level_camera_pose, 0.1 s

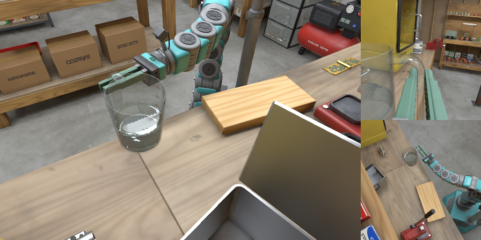R -168 325 438, -77 0 -64, -64 -1 77, 11. Camera 1362, -1 70 71, 100 1 0
R458581359423500436436499577011

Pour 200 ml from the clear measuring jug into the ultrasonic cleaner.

R459580355426500433433501574000
